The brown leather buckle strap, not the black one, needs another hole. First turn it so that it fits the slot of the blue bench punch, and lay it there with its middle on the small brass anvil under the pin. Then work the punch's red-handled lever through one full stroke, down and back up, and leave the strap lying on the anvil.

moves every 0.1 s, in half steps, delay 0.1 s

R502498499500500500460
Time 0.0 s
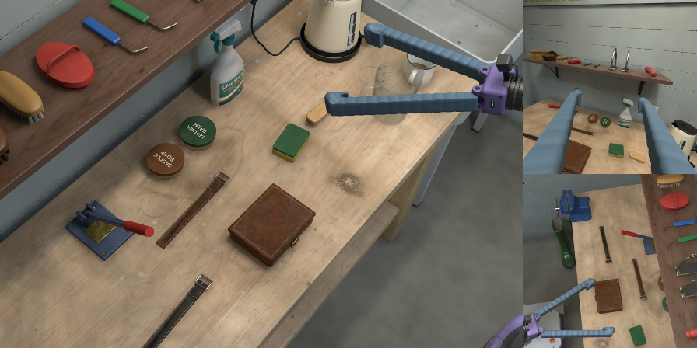C556 R552759490413527542544501590190e642625417

R490512499499494498460
R474536498501484497460
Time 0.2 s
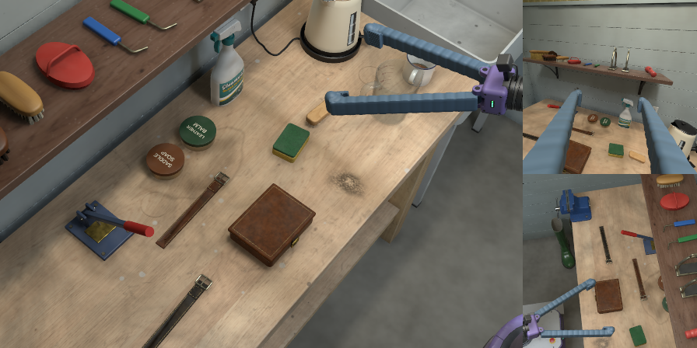C556 R552759490413527541543501590177e642625417

R457560501502476495460
R448576501502468492460
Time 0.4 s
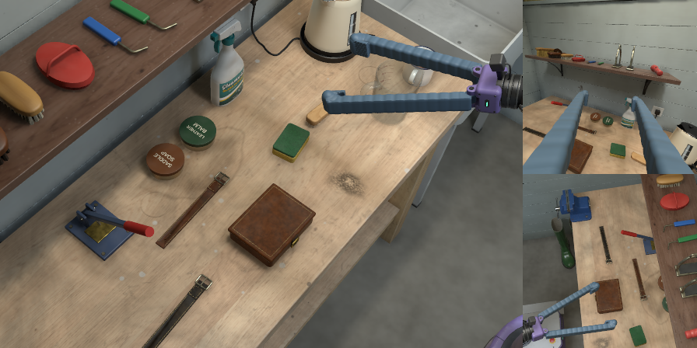C556 R549764490411529535536500593141e642628422

R442580497502464492460
R442582497502466492463
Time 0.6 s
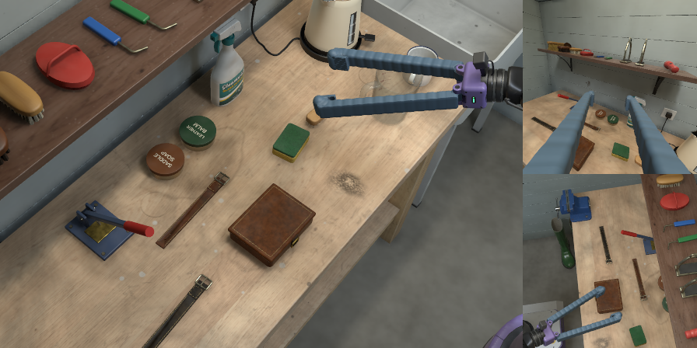C556 R544771490408531526527499596106e640635431

R443586499504466491500
R442584497504466491500
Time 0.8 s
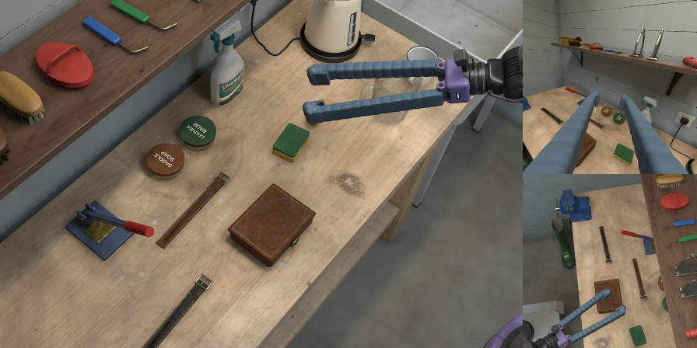C556 R536783490406534510510497599069e637643441

R442582497503466489500
R442584497503468489500
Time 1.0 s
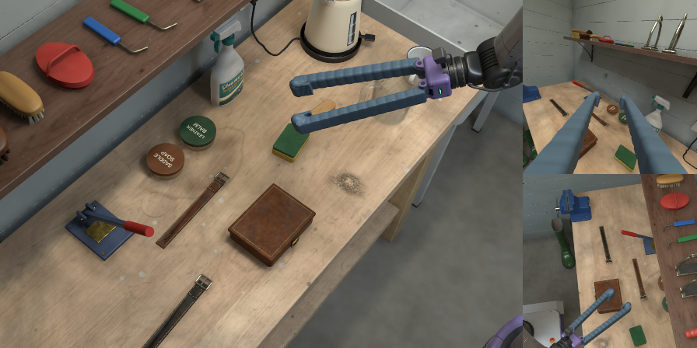C556 R529792490407537497495496600069e632651449

R442584497504468491500
R443582499502468492500
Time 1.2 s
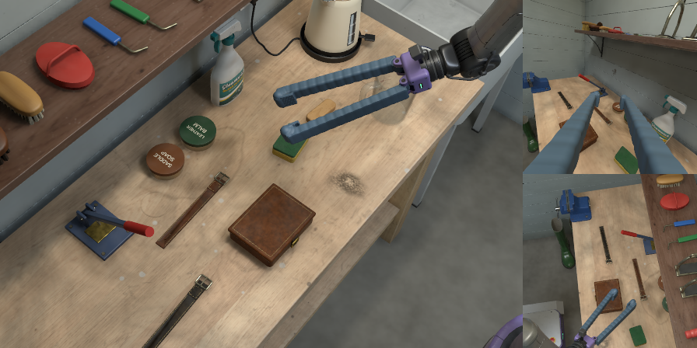C556 R523802490410541485482495598069e626660456

R443582499502468492500
R442582497505468493500
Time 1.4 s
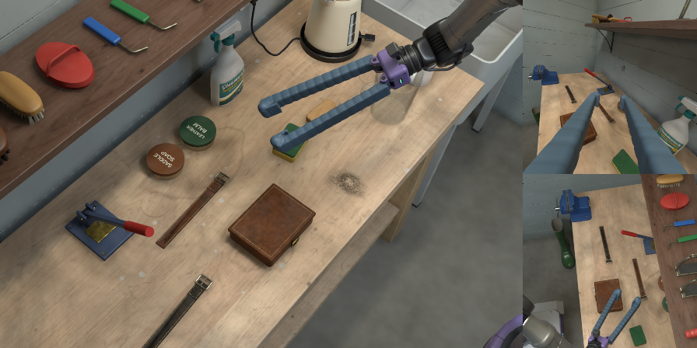C556 R516812490414543473468496595069e619670463

R442582497505468493500
R443582499505470493500
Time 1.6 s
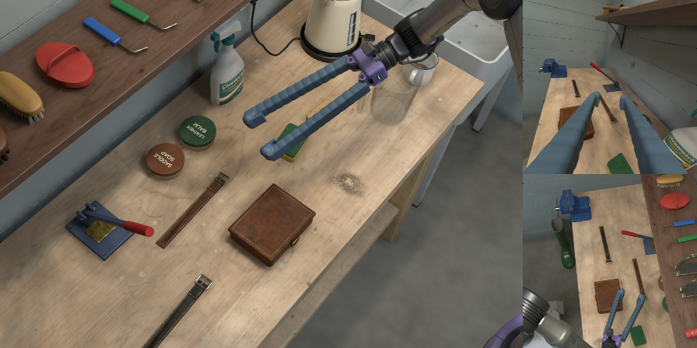C556 R510821490420546461455496589069e611681468

R443580499505472493500
R446574497505472493500
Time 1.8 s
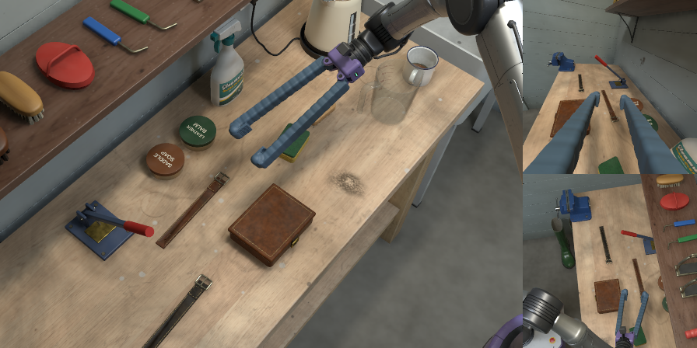C556 R503831490428549452443497582069e602694472

R452568499504474495500
R454562500505478497500
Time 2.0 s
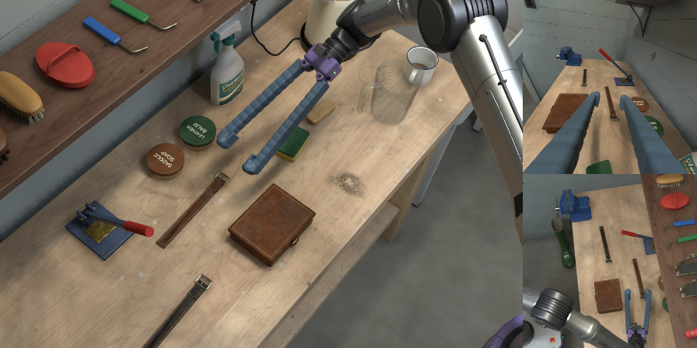C556 R498839489436552444433499574069e594707474

R459556500504480498500
R464548501504482498500
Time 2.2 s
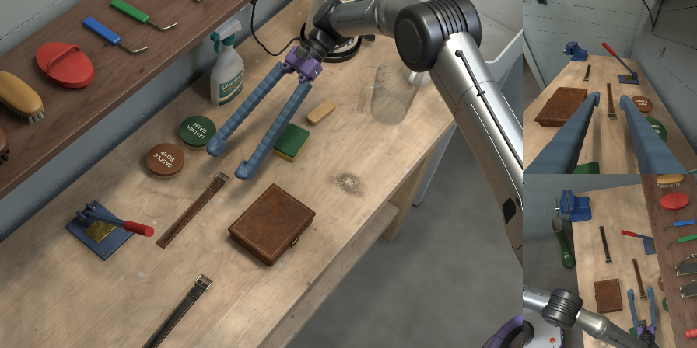C556 R493846490443554438426499568069e587720475

R469542501504486498500
R479526500502492499500
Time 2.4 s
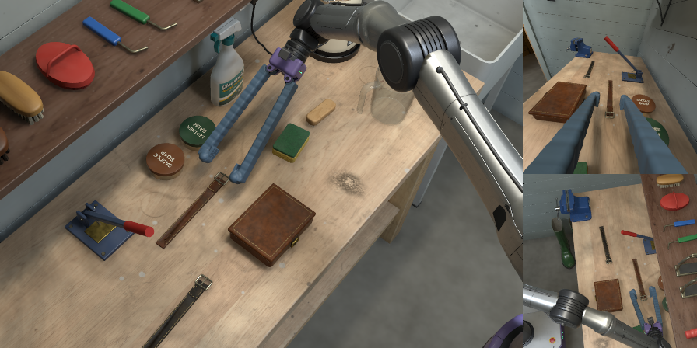C556 R489852490449556434421500561069e581733475

R493508499
hold
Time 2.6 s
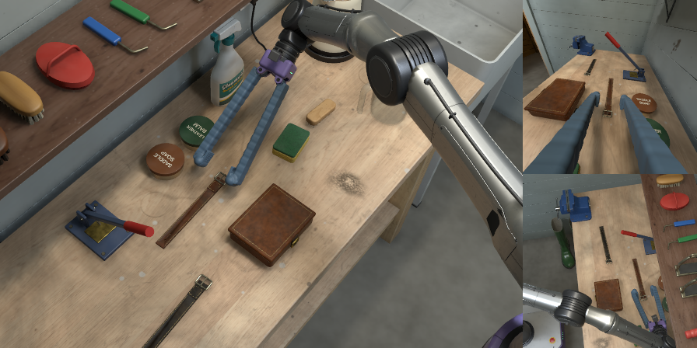C556 R487855489452556433419501559069e578742474

hold
hold
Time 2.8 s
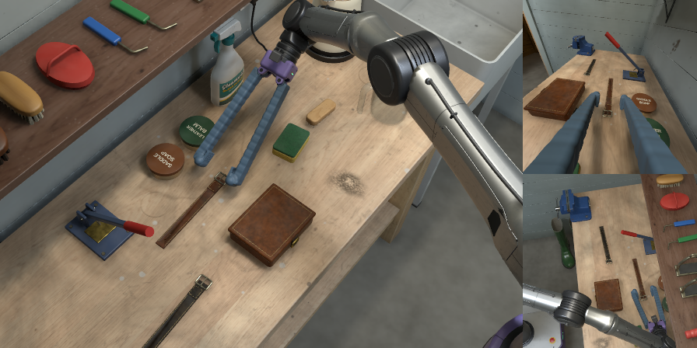C556 R487855490451556433420501560069e578742474

hold
hold
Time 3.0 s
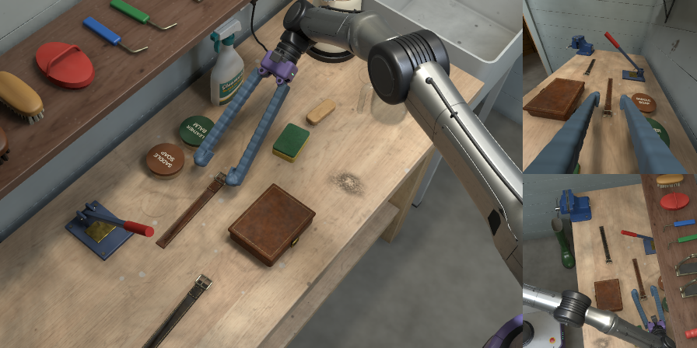C556 R487855490451556434420500560069e579741474

R502494499
R504492498
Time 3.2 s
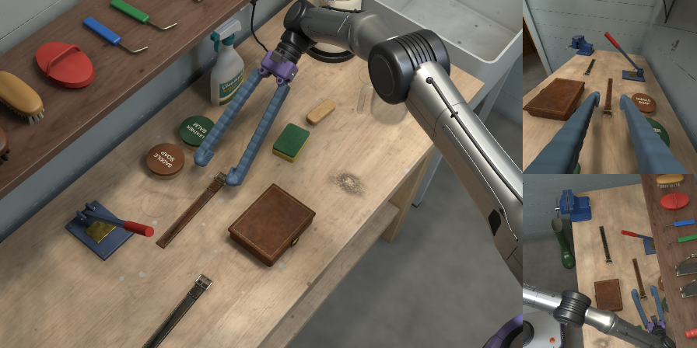C556 R487855490450556434420500560069e579741474

hold
R501494497
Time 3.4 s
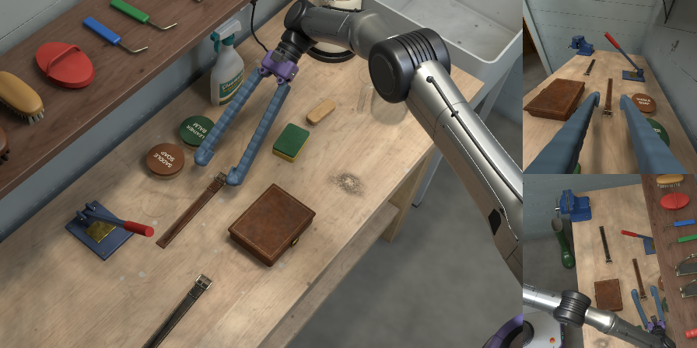C556 R488854490450556434420500560069e579740474

hold
hold
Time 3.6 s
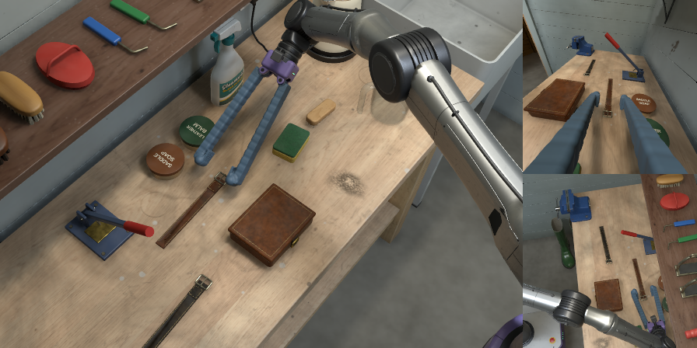C556 R487854490450556434420500560069e579740474

R493510483500498500475
R484526470
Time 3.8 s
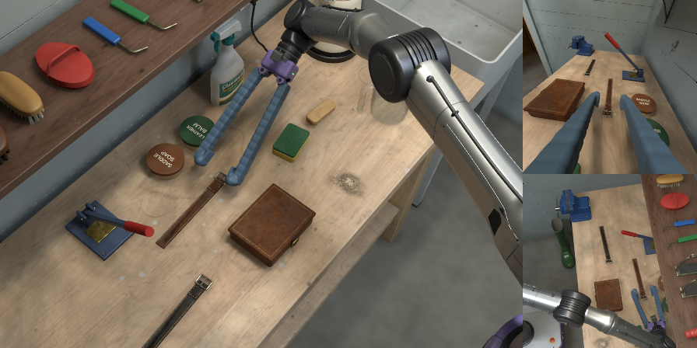C556 R487854489451556434420500560068e579740474

R484538470
R492540481
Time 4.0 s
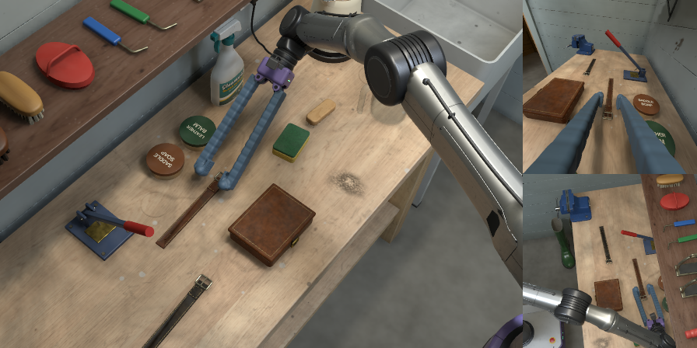C556 R485858486451556433419500559044e577741474

R499532494
R499522498501500502500
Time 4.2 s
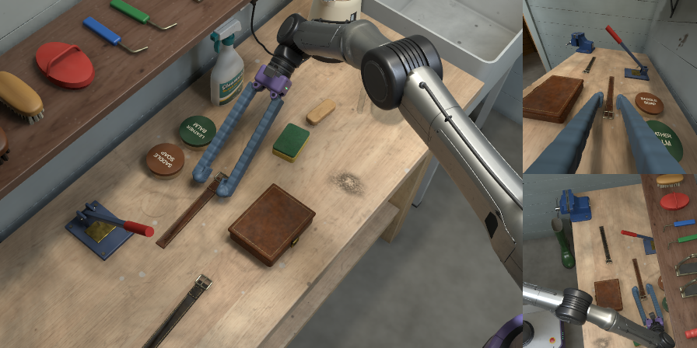C556 R484863484451556433419501559044e576744473

R502510499
hold
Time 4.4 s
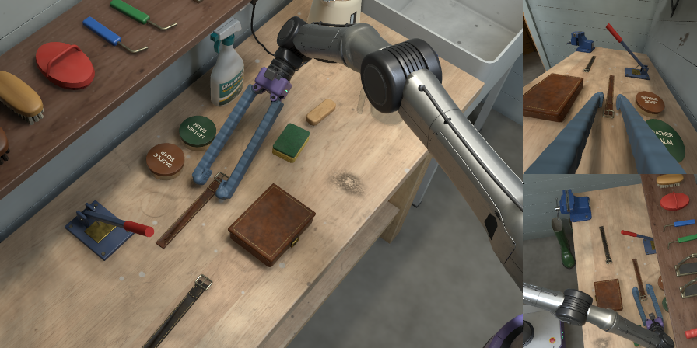C556 R484864484451555433419500559044e576746473

hold
R502504499502500499494
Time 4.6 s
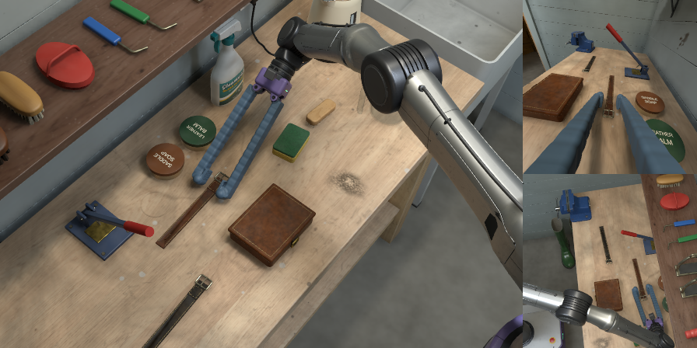C556 R484864484451555433419500559044e576746473

R502502499502500499490
R502502499500500500490
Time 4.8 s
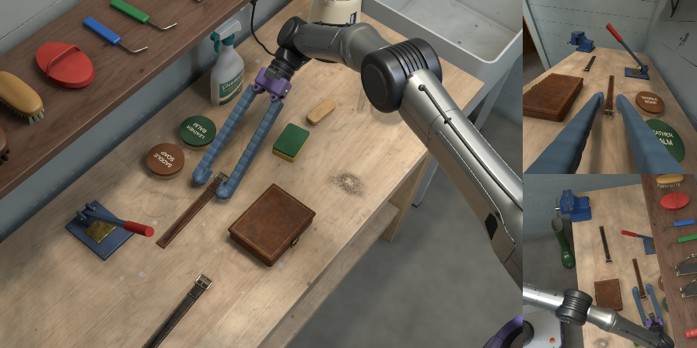C556 R484864484451556433419500559036e576746473

R502500499500500500490
R502500499500500500490
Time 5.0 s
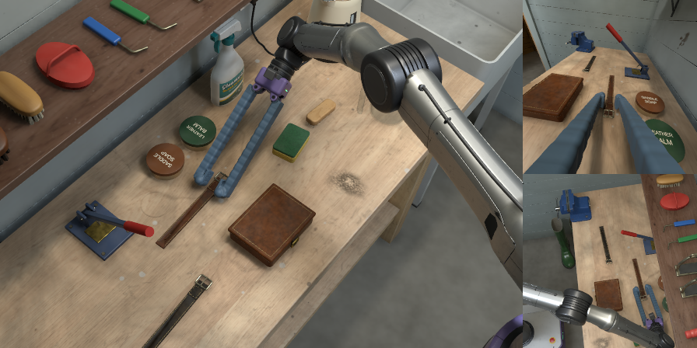C556 R484864484451556433419500559030e576746473

R501500497500500500474
hold
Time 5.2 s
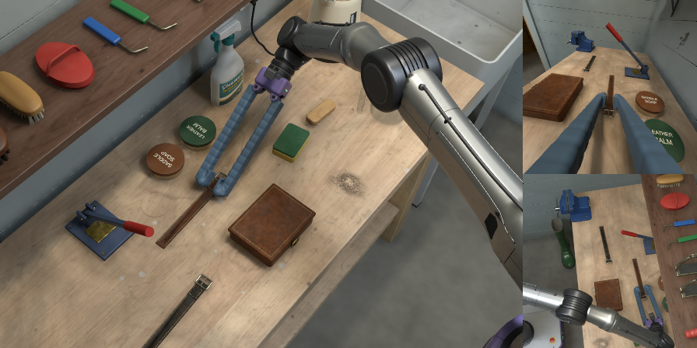C556 R484864484451556433419500559023e576745473

hold
hold
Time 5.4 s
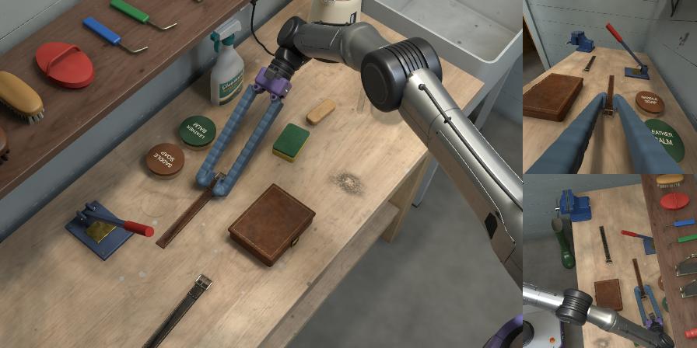C556 R484864484451556433419500559021e576745473

R501496497
R501472497
R499442494
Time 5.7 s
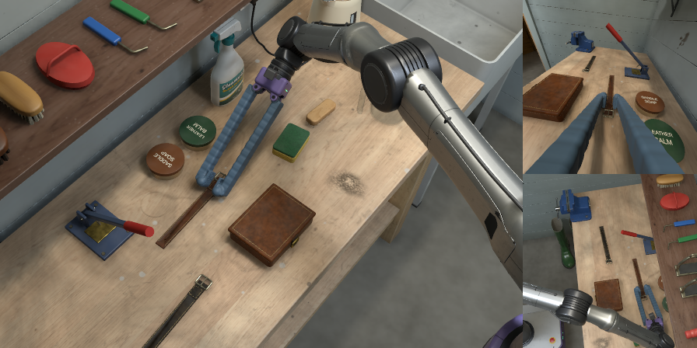C556 R484864484451556433419500559021e576745473

R490426473502502499500
R478428446502504499500
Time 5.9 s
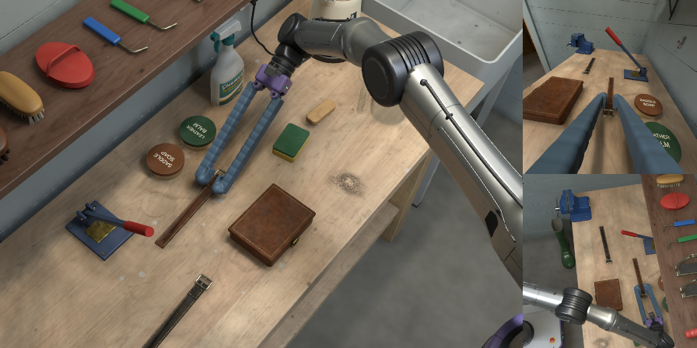C556 R484859484450555433420500560021e576739473

R467454422503504501500
R459482408501504502500
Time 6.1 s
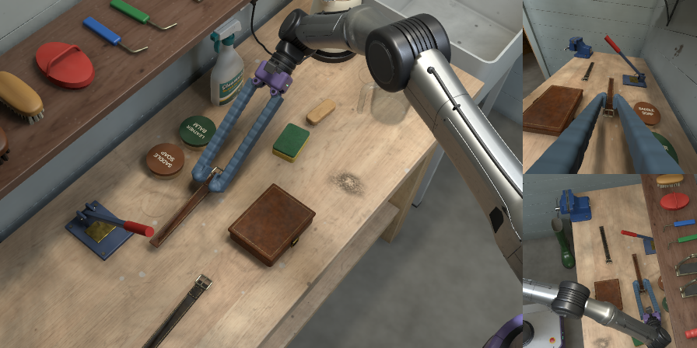C556 R481851478448556435421499562021e575725471

R455498401501506502500
R455498401501506502500
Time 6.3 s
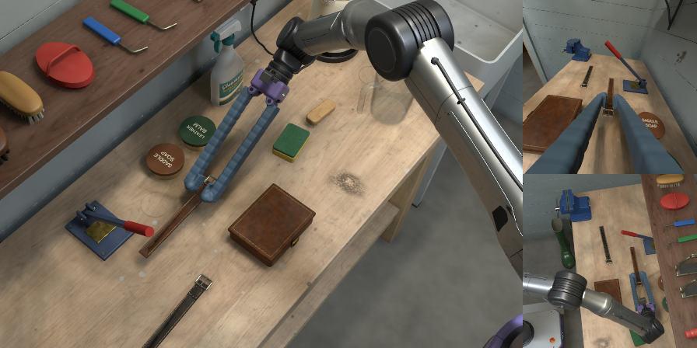C556 R477849469446556437423497564021e571715466

R458496402501506502500
R458496407501506502500
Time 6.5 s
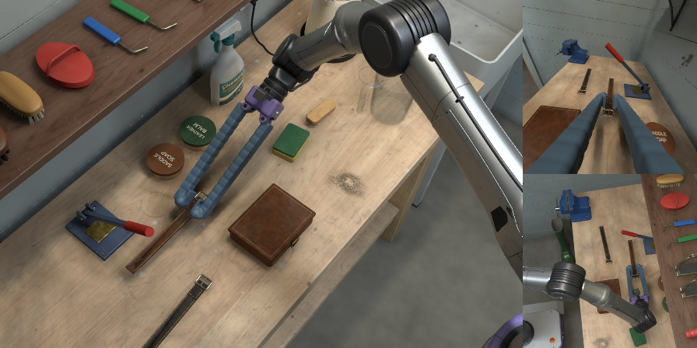C556 R472850458444556439425496566021e567708462

R466498425500504500500
R478496446500502500500
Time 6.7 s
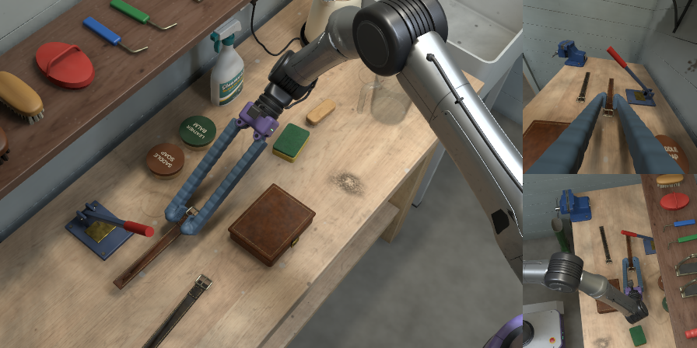C556 R467850447441556441427495568021e563702457

R489496472
hold
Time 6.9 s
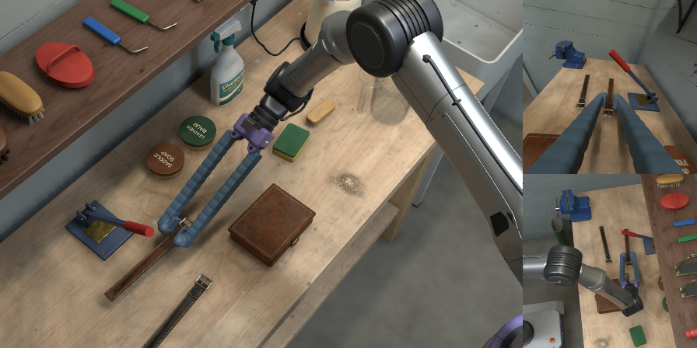C556 R464850441441556442428495569021e560699454

R502496499498500501500
hold
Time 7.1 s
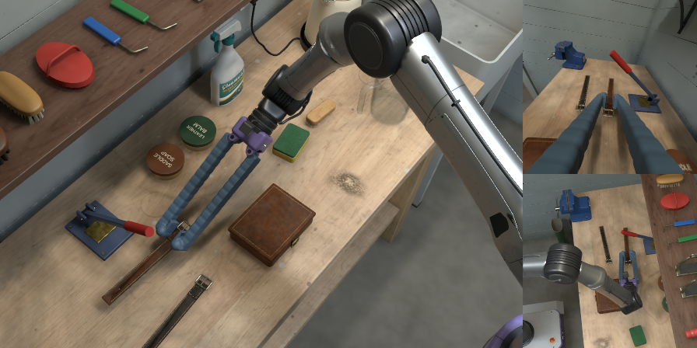C556 R463850440441556442428495569021e560699454

hold
R479502516504498503500
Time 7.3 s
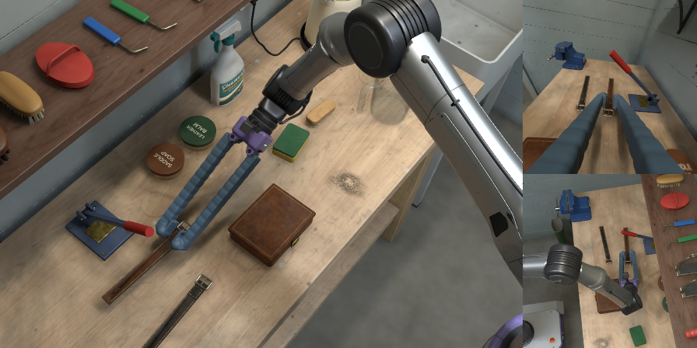C556 R463850440441556442428495569021e560699454

R456506536507496508500
R435514549508494511500
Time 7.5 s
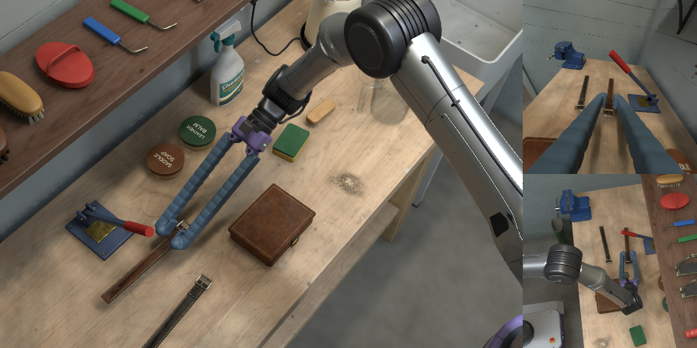C556 R462850442440556442428494569021e559701454

R425514559509494513500
R422512563510496515500
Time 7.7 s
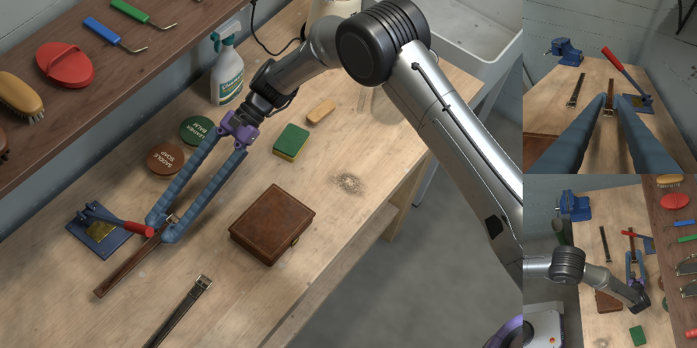C556 R455852447441556441425490565021e557707455

R423510560510500515500
R433506552508502511500
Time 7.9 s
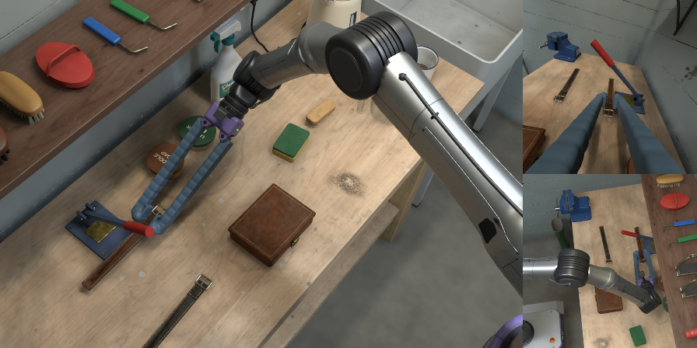C556 R446854454442556441423485562021e554717456

R441500546
R447500540503504505500
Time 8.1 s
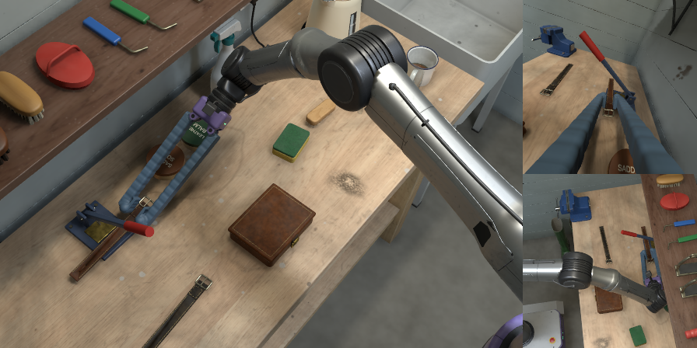C556 R439855460441555442423481561021e552725456

R456504536
R475512521
